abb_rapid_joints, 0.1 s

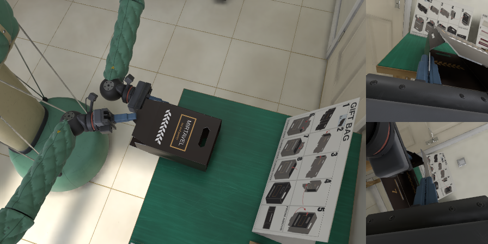R joints 49 45 -101 126 -56 -70 -158, 606 -46 892, 94 35 4, 1 -15 99, 1. L joints 49 37 -97 115 -46 -82 -78, 690 41 853, 100 -7 -1, -7 -100 0, 1. Torso joints 740. Base. Camera 946 -470 1969, -14 38 -91, 96 27 -4
T_ROB_R: MoveAbsJ [49.3,45.2,-100.9,126.1,-55.6,-69.9,-157.8], vmax, fine, tool0;
T_ROB_R: g_MoveTo 0.5;
T_ROB_L: MoveAbsJ [48.9,36.5,-96.6,115.1,-45.9,-81.9,-77.8], vmax, fine, tool0;
T_ROB_L: g_MoveTo 1.1;
Set_torso [740.4];
Set_base [0.0,0.0,0.0];

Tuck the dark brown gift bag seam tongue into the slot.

T_ROB_R: MoveAbsJ [49.8,45.1,-101.4,126.0,-53.9,-69.8,-161.1], vmax, fine, tool0;
T_ROB_R: g_MoveTo 0.0;
T_ROB_L: MoveAbsJ [48.9,36.5,-96.7,115.1,-45.9,-81.9,-77.9], vmax, fine, tool0;
T_ROB_L: g_MoveTo 0.0;
